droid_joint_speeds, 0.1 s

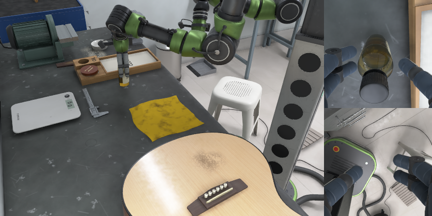R joints -28 -10 113 33 -101 88, 357 -29 73, 16 -6 -99, 56 -81 14, 40, tips 0 -29 146, 12 28 147, -12 28 147. L joints 15 1 101 34 -80 121, 506 269 70, 0 0 -100, 71 -71 0, 54, tips 0 36 146, 12 -35 147, -12 -35 147. Torso joints 754. Base. Camera -212 1029 650, 46 -66 -60, -82 -57 0

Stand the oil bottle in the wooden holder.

[0.00, 0.00, 0.00, 0.00, 0.00, 0.00, 0.68, 0.000, 0.000, 0.000, 0.000, 0.000, 0.000, 0.000, 0.000, 0.000, 0.00, 0.00, 0.00, 0.00, 0.00, 0.00, 0.76, 0.000, -0.011, 0.000, 0.000, 0.021, -0.009, 0.000, 0.011, -0.009, 0.000, 0.000, 0.000, 0.00]
